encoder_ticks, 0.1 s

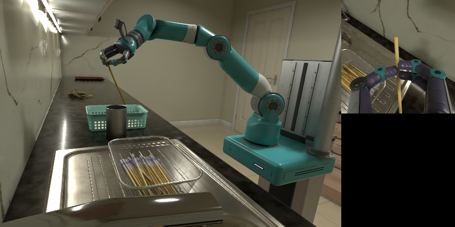R joints 23 42 43 25 75 -4, 661 -101 320, 71 40 -58, 58 -80 16, 0, tips 0 -7 108, 10 6 109, -10 7 109. Torso joints 541. Camera 759 627 344, -40 -88 -24, -91 40 6
2315,2523,2543,2332,2904,2000,0,0,-7,108,10,6,109,-10,7,109,541

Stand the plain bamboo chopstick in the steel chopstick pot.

2383,2559,2498,2419,2895,2007,0,0,7,95,10,-6,101,-10,-5,101,540
